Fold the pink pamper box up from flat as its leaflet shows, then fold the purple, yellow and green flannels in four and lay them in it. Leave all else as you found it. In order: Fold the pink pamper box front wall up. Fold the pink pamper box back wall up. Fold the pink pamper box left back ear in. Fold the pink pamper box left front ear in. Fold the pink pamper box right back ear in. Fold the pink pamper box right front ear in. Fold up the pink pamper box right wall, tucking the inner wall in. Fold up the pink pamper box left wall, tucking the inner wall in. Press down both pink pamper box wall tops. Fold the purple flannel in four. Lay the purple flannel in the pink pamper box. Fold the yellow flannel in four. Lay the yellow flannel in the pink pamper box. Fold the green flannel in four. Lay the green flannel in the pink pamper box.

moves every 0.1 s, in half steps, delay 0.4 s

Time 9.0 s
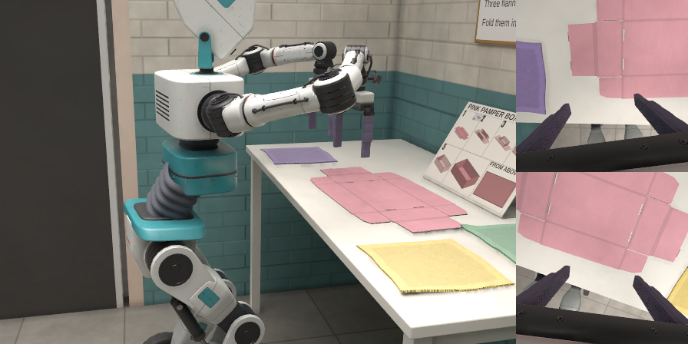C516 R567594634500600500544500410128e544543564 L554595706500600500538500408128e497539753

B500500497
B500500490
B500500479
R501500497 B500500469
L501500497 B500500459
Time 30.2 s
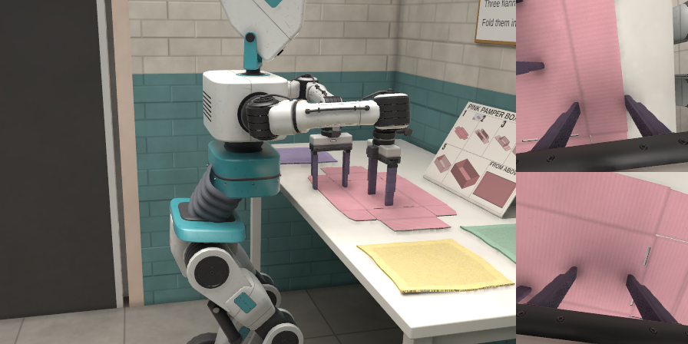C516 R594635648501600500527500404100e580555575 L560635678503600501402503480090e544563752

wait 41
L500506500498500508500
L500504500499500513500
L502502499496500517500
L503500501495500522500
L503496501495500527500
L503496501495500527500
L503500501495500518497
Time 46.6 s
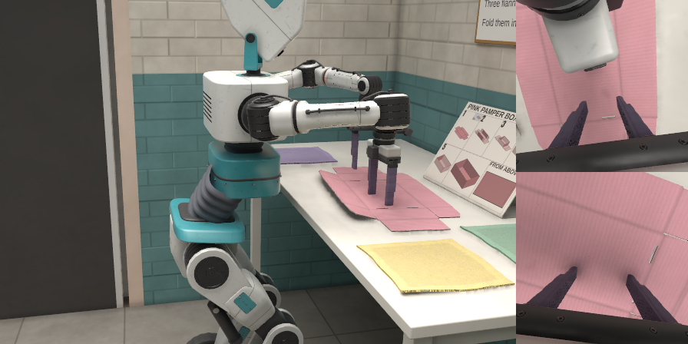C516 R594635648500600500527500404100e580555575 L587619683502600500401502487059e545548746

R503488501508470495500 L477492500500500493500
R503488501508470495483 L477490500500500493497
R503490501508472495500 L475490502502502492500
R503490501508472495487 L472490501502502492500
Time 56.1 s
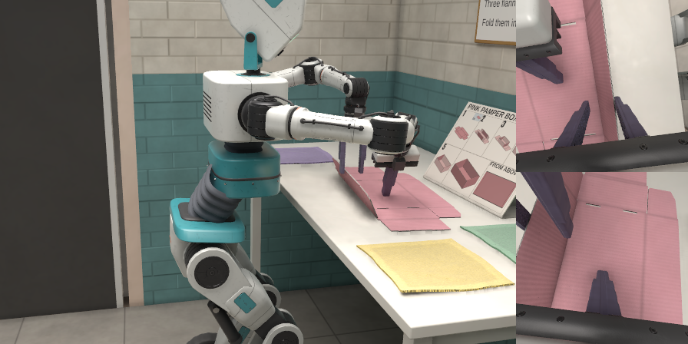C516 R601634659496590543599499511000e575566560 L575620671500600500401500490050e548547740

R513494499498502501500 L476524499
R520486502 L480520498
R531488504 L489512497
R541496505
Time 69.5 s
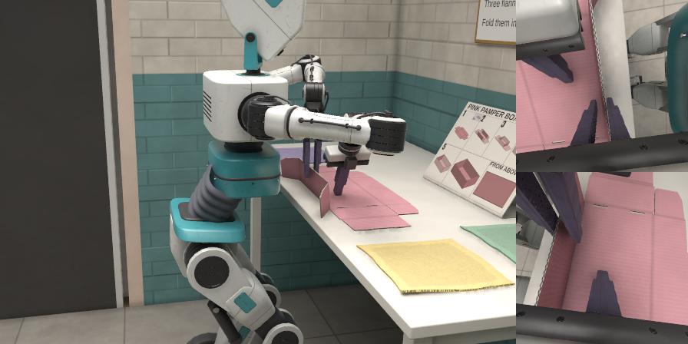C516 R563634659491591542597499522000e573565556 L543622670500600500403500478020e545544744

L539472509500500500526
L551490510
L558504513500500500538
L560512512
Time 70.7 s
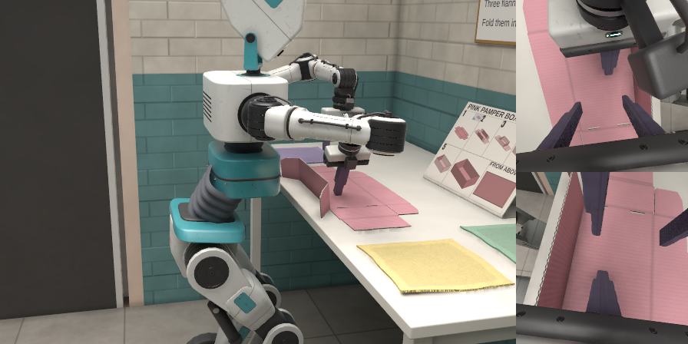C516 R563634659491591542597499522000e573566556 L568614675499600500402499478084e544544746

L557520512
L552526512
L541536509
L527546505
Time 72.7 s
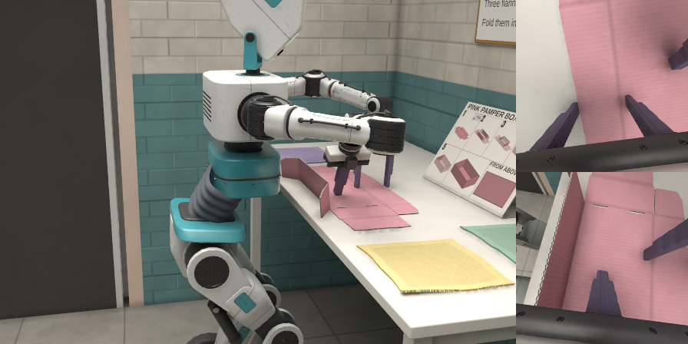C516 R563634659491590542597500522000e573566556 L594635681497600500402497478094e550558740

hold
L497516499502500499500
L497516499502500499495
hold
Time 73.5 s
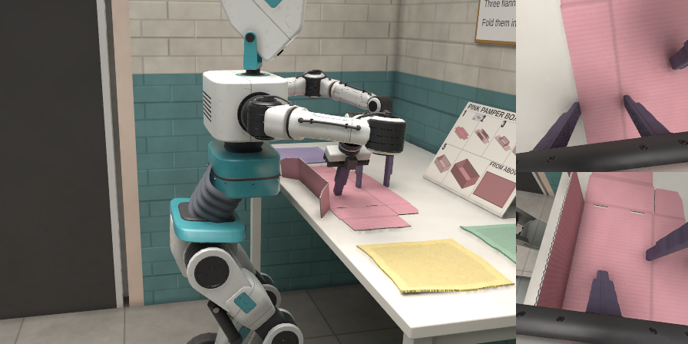C516 R563634659491590542597500522000e573566556 L595635682497600499403497478087e550558740

hold
hold
L494514499500500500495
hold
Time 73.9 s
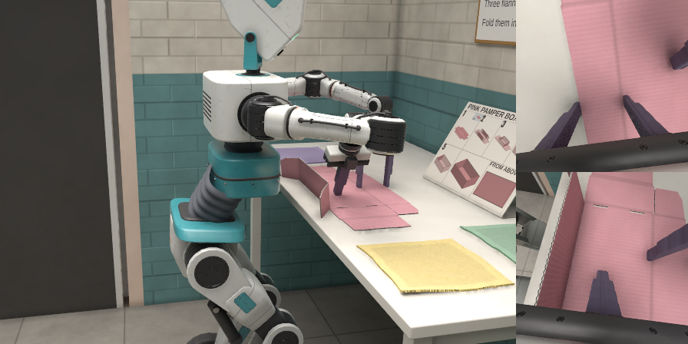C516 R563634659491590542597500522000e573566556 L595635682497600499403497478085e550558740

L493516497502500499496
hold
L493516497500500500500
hold
L493516497500500500506
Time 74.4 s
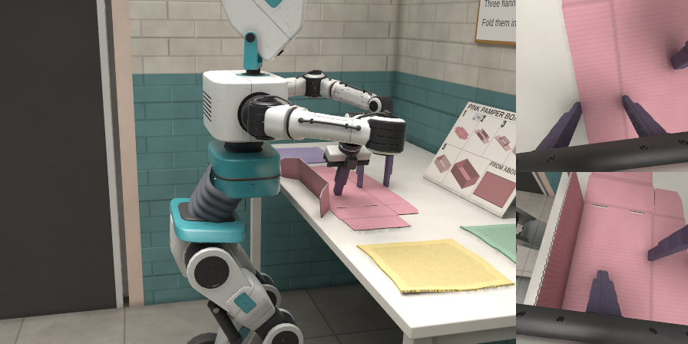C516 R563634659491590542597500522000e573566556 L595635682497600499403497478082e550558740

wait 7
L493512497500500493500
L493510497503500486500
L493506497504500481500
L492504498506500475500
L492502498506500472500
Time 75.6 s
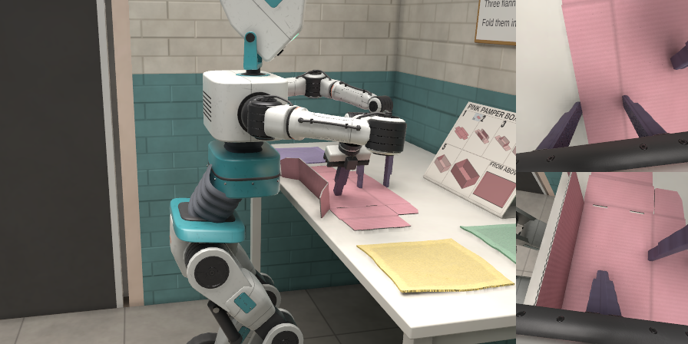C516 R563634659491590542597500522000e573566556 L595635682498600500403498478082e550558740

L492500498507500470500
L489500497507500470500e493474507
L489500497507500470500e496478500
L489500497507500470500
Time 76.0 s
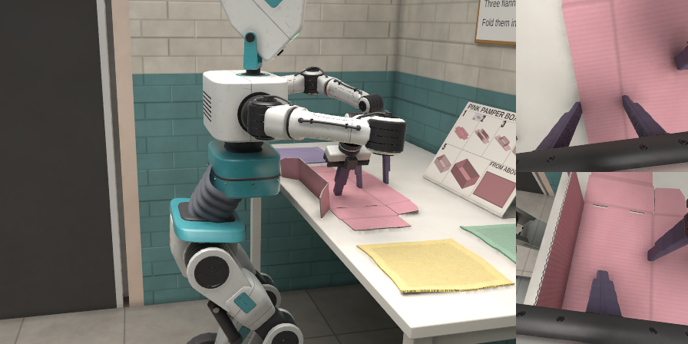C516 R563634659491590542597500522000e573566556 L595633682512599503403512478082e548555743

L489500497506500472500
L491506496504500483500
hold
hold
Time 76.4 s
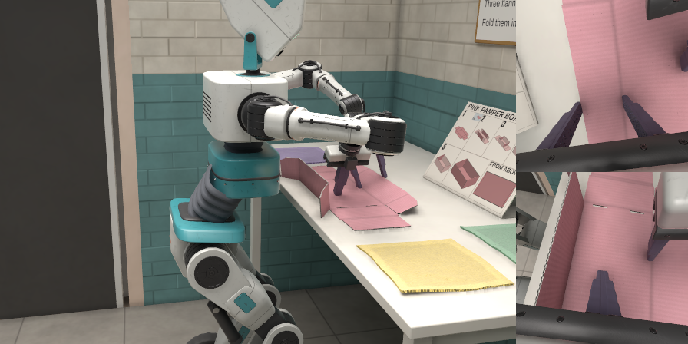C516 R563634659491590542597500522000e573566556 L594631681535593508409536479081e546550745

L492508498503500489506
L489504497505500478500
L486504497507500474500
L489504497505500478500
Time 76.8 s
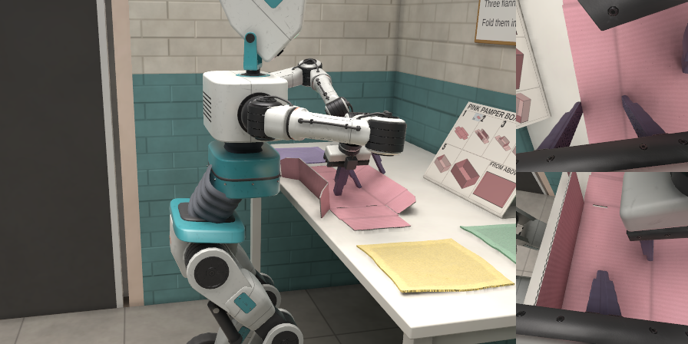C516 R563634659491590542597500522000e573566556 L594629681547588511415548480080e546548744

L494512499500500500500
L500522500496500524500
L503526501494500535500
L501528502494500535500e497508511
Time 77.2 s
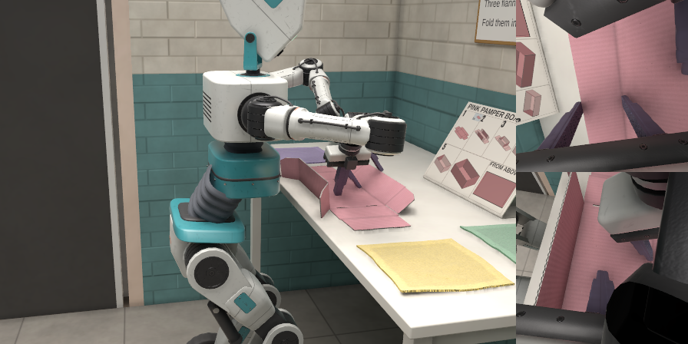C516 R563634659491590542597500522000e573566556 L592627681559579514423561482079e547548742

L500530500492500536500e500510504
L497530499492500533500e503516501
R500512500 L494524499494500520500e501512502
Le502508499
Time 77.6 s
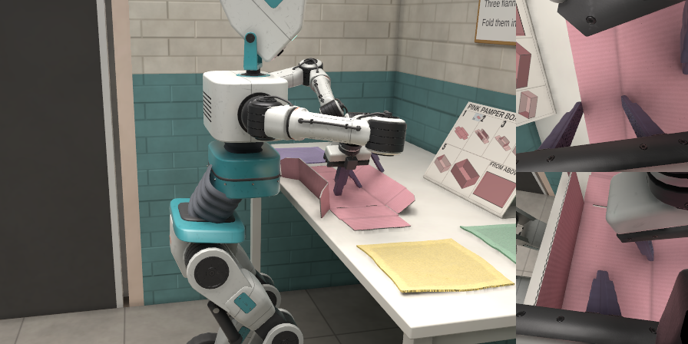C516 R563634659491590542597500522000e573566556 L593628681550586512417552481078e547548744

L492514498
hold
L492514498500500504517
L492510498499500510500
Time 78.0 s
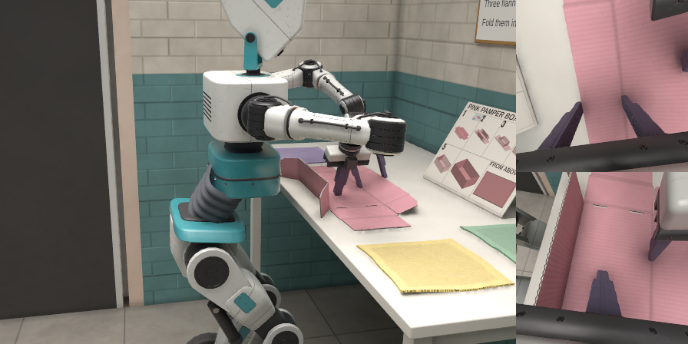C516 R563634659491590542597500522000e573566556 L595631681531595507408532479079e547549744

L492506498496500517500
L492502498495500515500
L494500499497500514507
L503500501496500519500
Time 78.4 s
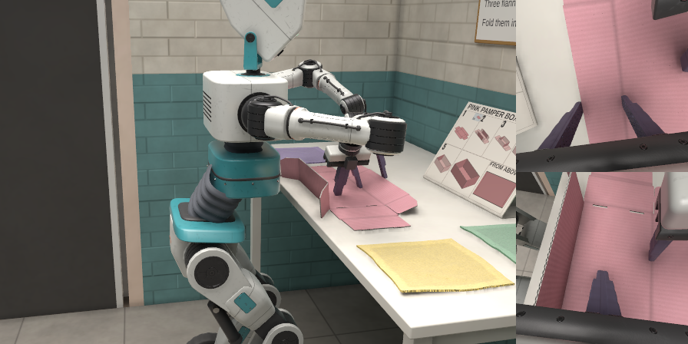C516 R563634659491590542597500522000e573566556 L595631681531595507407531479078e547549744

L508500502495500527500
L508500502495500529495
L510498501493500530500
L511498503492500529495
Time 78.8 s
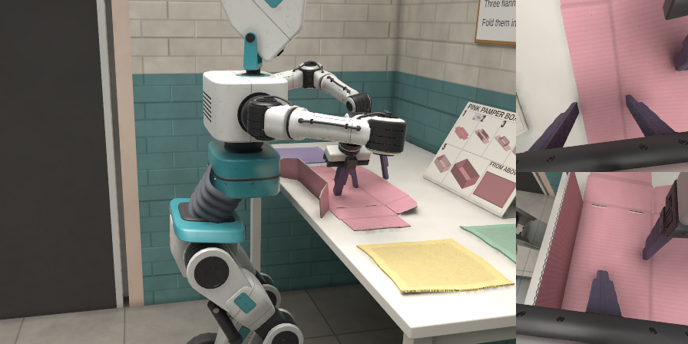C516 R563634659491590542597500522000e573566556 L594631681520598505405521478096e547551744

L512498500492500529500
L513498501495500529495
L511498503495500529500
L510498501495500529495
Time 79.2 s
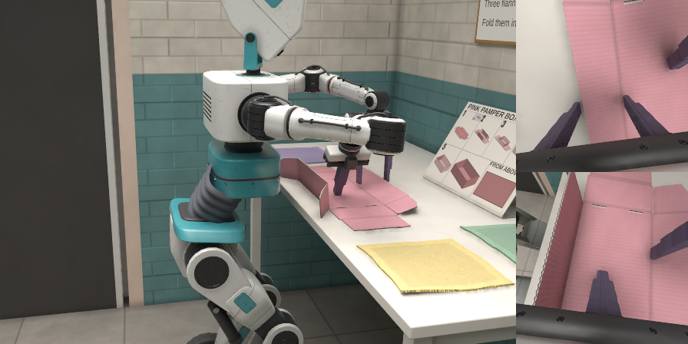C516 R563634659490590542597500522000e573566556 L595631682499600500403499478086e550555740

L508498502495500527500
L504498500496500517500
L503500501
hold
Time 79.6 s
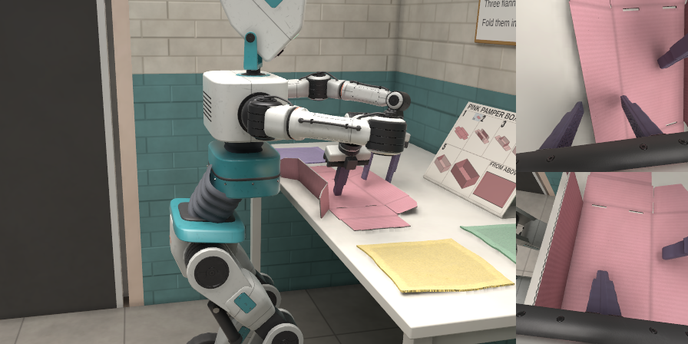C516 R563634659490590542597500522000e573566556 L598630682476597494406475479076e553560729

hold
hold
hold
L504502502
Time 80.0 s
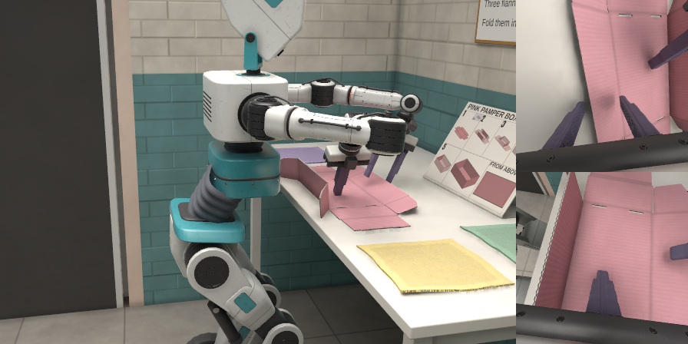C516 R563634659490590542597500522000e573566556 L598629682463592491410462480071e555563719

hold
hold
hold
L485500498501498502500
L469498496499498503500e496492538
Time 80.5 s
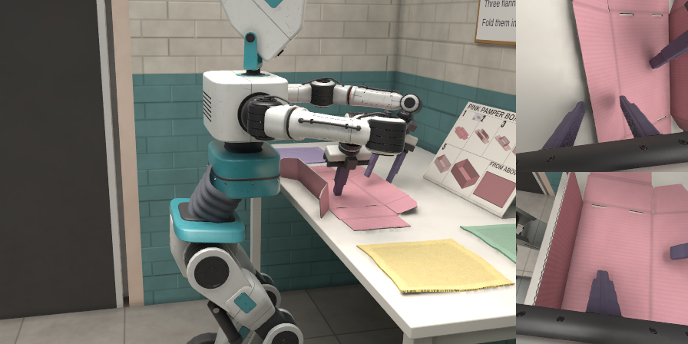C516 R563634659490590542597500522000e573566556 L599630682463593492410462480071e555563718

L475490497498498504500e498488527
L486482500499500506500
L489478497499500506500
L486478497499500506500
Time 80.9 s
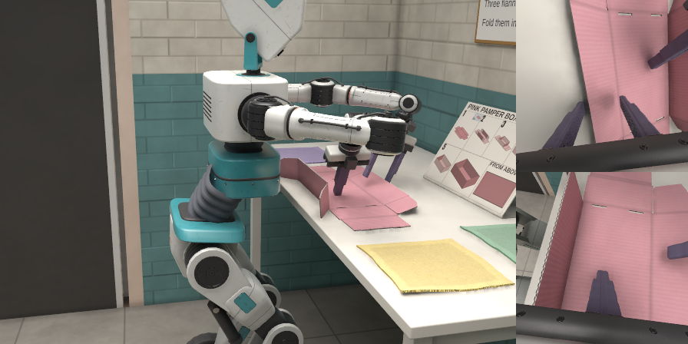C516 R563634659490590542597500522000e573566556 L595629681463592492410462479071e555562723

L483476496
L481478496
L479478497
L478480495
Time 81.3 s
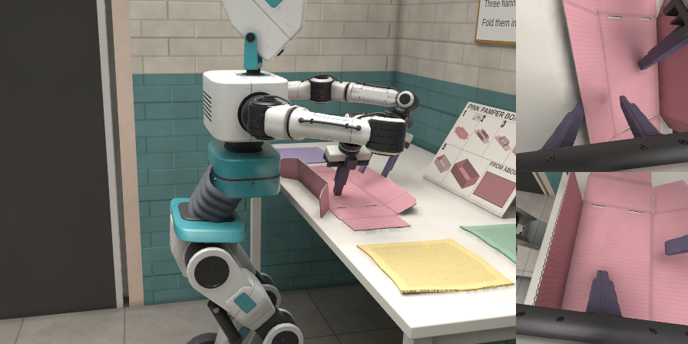C516 R563634659490590542597500522000e573565556 L593625681460591490411459479071e554560724

L475482494500500500500
L474484493
L471488492501500497500
L471492492502500492500
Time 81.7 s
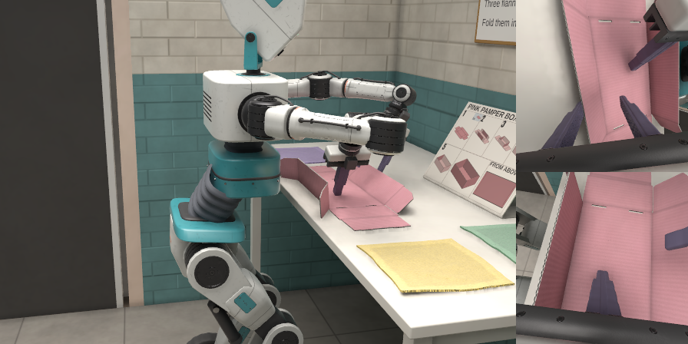C516 R563634659490590542597500522000e573565556 L589621680460591491411459479071e554558727

L471494492502502485500e486478537
L471498492503502479500e485472536
L471502492506500475500
L470504493506500472500
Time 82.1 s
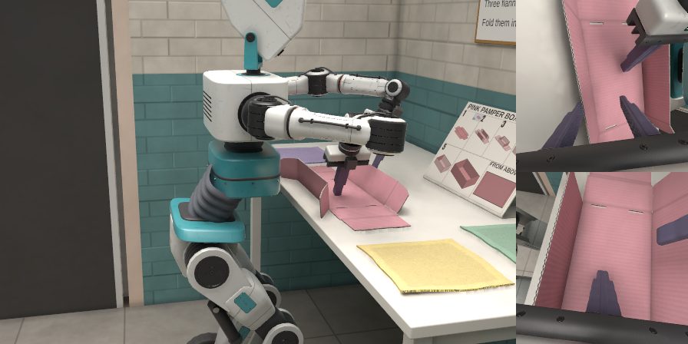C516 R562634659490590542597500523000e573565556 L584617679464593492409464478071e551555734

L469508491506500472500
L469512491506500472500
L467514492504502481500
L467514492501502490500
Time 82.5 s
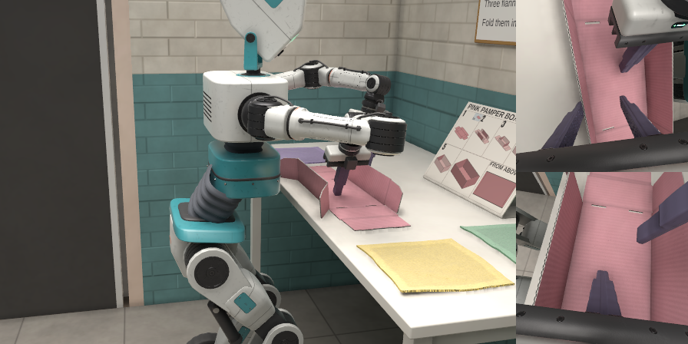C516 R562634659490590542597500523000e573566556 L579617678481598496405480477071e548550741

L469516491
L470518493
L472522494
L475524494
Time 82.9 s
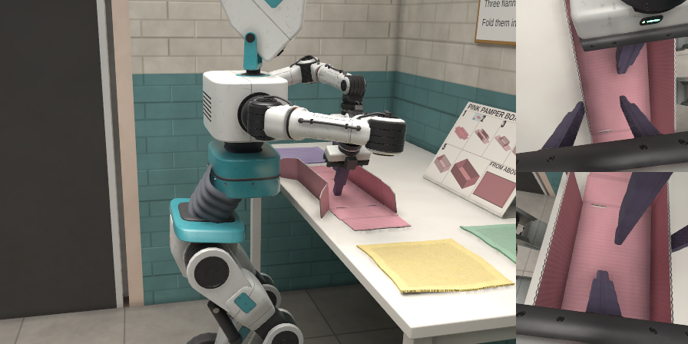C516 R562634659490590542597500522000e573566556 L572619676500600500403500477071e545546746

L478524495e502504496
L482524495
L488518496
hold
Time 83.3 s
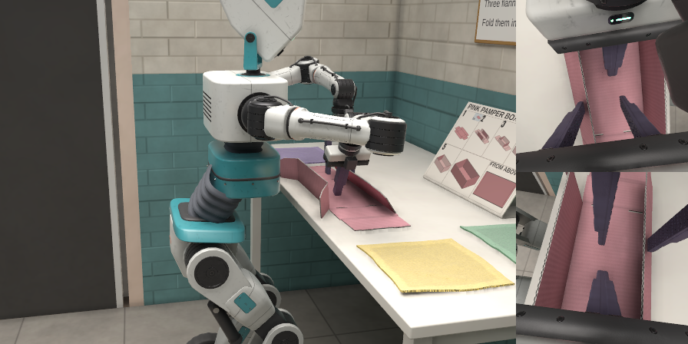C516 R562634659490590542597500522000e573566556 L565623675501600500403501477071e545547747

hold
hold
hold
hold
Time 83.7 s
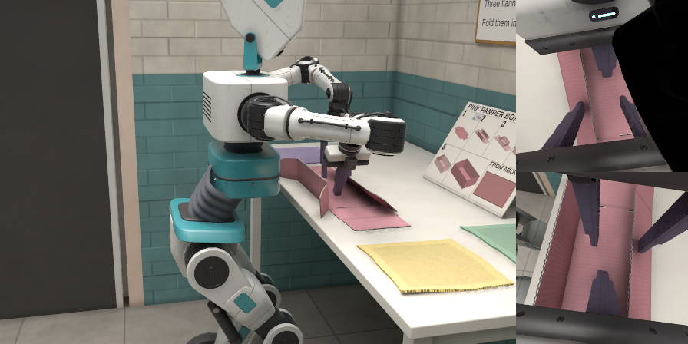C516 R562634659490590542597500522000e573566556 L564624674502600500403502477071e545547747

hold
hold
hold
L491516496
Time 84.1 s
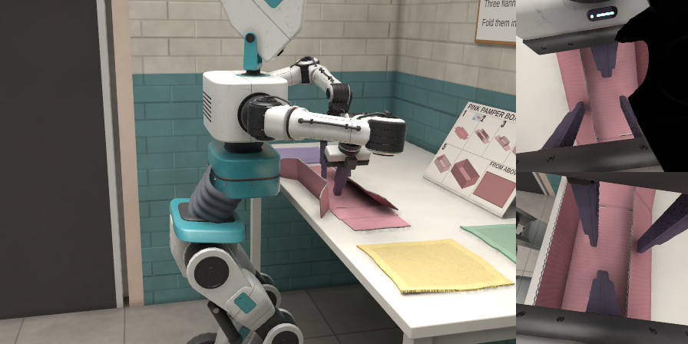C516 R562634659490590542597500522000e573566556 L563625674502600500403502477071e545547747

L486524497
L483528496
L483532496
L483536496
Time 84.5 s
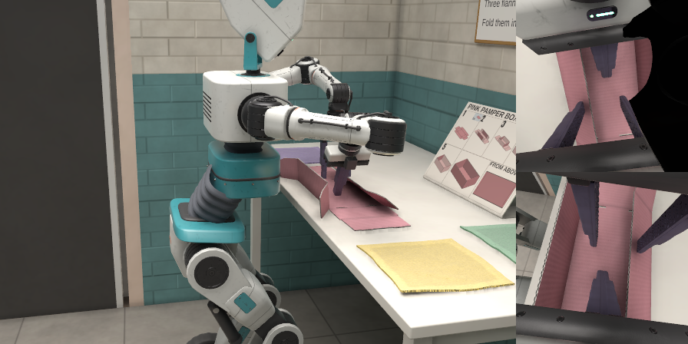C516 R562634659490590542597500522000e573566556 L563625674502600500403502477071e545547747

L483536496
L486534497
L486532497
hold
